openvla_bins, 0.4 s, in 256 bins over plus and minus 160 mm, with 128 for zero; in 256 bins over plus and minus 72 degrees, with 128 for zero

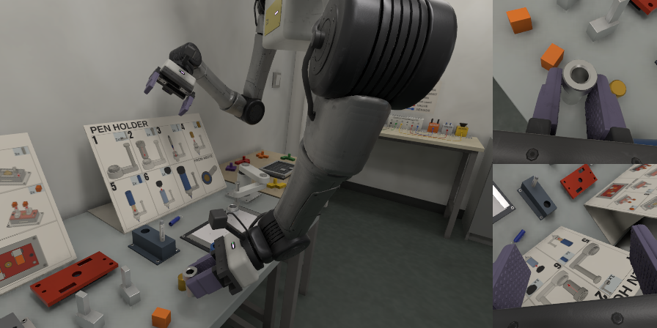R -212 -176 739, -16 83 -53, -73 -46 -50, 94. L -87 205 489, -88 48 1, -16 -32 93, 25. Base. Camera 418, 6 -95 -31

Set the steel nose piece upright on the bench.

128 128 128 128 128 128 255 129 148 134 127 129 136 1 128 128 128
